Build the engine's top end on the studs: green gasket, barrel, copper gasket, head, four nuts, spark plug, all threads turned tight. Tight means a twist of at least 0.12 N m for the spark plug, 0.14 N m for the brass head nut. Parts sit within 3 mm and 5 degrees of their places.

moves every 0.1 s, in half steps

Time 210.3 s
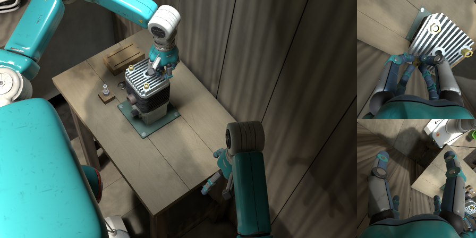C560 R541765367500600500455500590126t500427623i572500623m500572623r428500623e541739301 L499785463500600500412500452016t500515623i515500622m500486622r486500622e432722487

L497496499500384500500i501500500m500498501r499500501e500484494
L499498498500380500500t500501500m500498501r498500501
L499498498500380500500i502500501m500498501r497500501
L498498501500380500500
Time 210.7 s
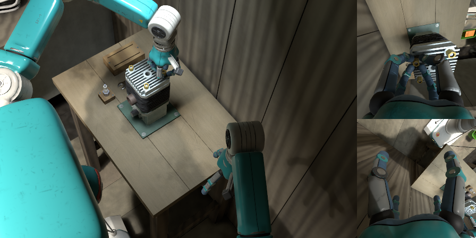C560 R541765367500600500455500590126t500427623i572500623m500572623r428500623e541739301 L499786462499600500481500402019t500516623i516500623m500484623r485500623e432719486

L498496501500380500500t500501500e500484494
L499496498500380500500
L499496498500380500500
L497498499500380500500e499482492
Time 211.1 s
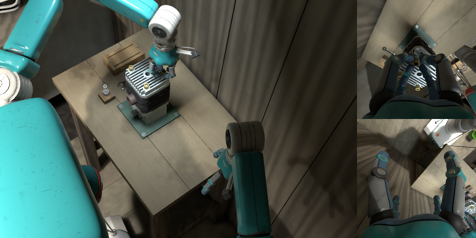C560 R541765367500600500455500590126t500427623i572500623m500572623r428500623e541739301 L499785462499600500564501424020t500517623i517500623m500483623r483500623e432716485

L498498501500378500500
L497496499500380500500
L497496499500380500500
L498498501500380500500e500478487
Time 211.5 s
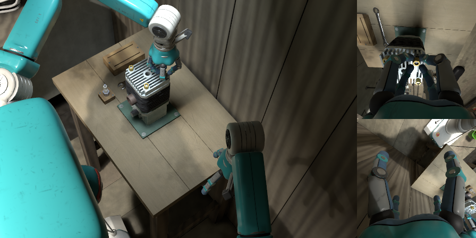C560 R541765367500600500455500590126t500427623i572500623m500572623r428500623e541739301 L499785463499600500600501503020t500517623i517500623m500483623r483500623e432713483

L499498498500380500500
L499496498500380500500
L497496499500380500500
L498496501500380500500
